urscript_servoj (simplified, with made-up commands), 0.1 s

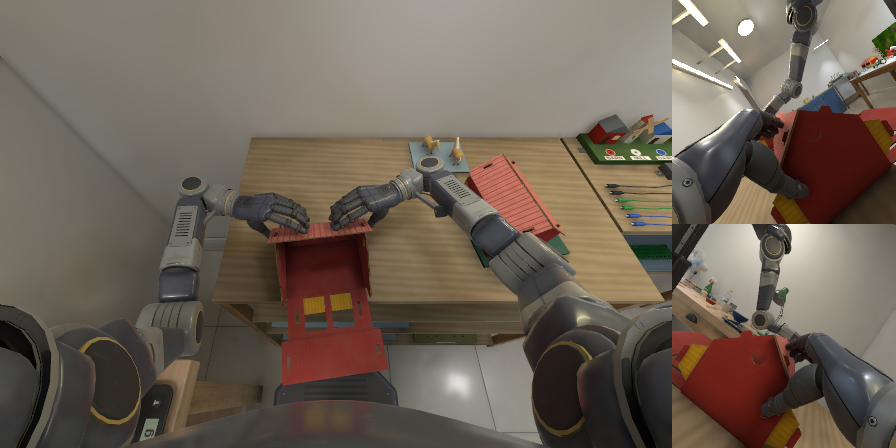R joints 26 51 -70 43 130 -99 -105, 433 -37 955, -37 63 -69, -28 63 72, 93, tips 18 -5 125, 20 106 124, 4 100 125, -12 98 121, -28 99 105. L joints 31 30 -26 60 94 -112 -93, 418 110 958, -21 -69 -69, 13 68 -72, 94, tips 18 10 123, 21 -101 125, 4 -98 125, -12 -96 122, -28 -96 107. Torso joints 663. Base. Head 0 58. Camera 102 0 1509, 53 0 -85, 0 -100 0
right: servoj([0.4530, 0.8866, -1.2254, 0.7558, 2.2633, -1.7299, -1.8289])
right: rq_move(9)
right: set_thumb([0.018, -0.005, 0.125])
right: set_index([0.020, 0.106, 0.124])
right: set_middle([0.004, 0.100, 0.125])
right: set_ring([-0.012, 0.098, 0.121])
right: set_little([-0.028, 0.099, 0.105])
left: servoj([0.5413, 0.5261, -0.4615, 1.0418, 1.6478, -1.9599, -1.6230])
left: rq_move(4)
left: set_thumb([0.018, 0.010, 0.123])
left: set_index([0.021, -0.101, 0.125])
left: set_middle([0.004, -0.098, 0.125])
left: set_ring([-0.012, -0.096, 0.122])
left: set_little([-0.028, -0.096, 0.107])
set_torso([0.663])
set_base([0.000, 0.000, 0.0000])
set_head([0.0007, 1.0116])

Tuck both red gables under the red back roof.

right: servoj([0.4323, 0.8792, -1.2229, 0.7247, 2.2582, -1.7307, -1.8556])
right: rq_move(46)
right: set_thumb([0.015, -0.001, 0.126])
right: set_index([0.021, 0.102, 0.125])
right: set_ring([-0.012, 0.099, 0.121])
left: servoj([0.5328, 0.5224, -0.4660, 1.0160, 1.6391, -1.9531, -1.6532])
left: rq_move(41)
left: set_thumb([0.015, 0.005, 0.125])
left: set_index([0.021, -0.093, 0.126])
left: set_middle([0.004, -0.095, 0.125])
left: set_ring([-0.012, -0.092, 0.122])
left: set_little([-0.028, -0.093, 0.108])
set_base([0.000, 0.000, -0.0004])
set_head([0.0023, 1.0112])
